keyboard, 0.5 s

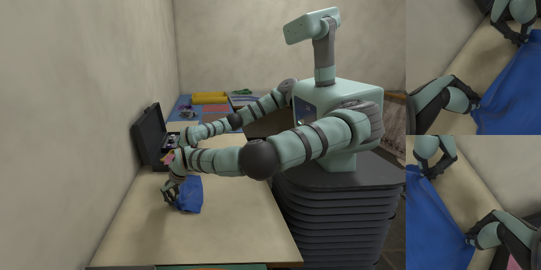R -125 528 803, 22 98 3, -96 22 -15, 0, tips 13 35 104, 18 42 106, 3 40 105. L -127 529 644, 22 97 -3, 96 -23 -16, 0, tips 11 -37 104, 18 -42 105, 2 -42 107. Base. Camera 548, -2 38 93, 100 4 0

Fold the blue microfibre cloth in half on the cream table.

R> a3 s1 z27 thumb -6 -54 25 index 3 47 16 middle -1 32 9 L> a2 z28 thumb -6 56 27 index 3 -46 17 middle -3 -36 11
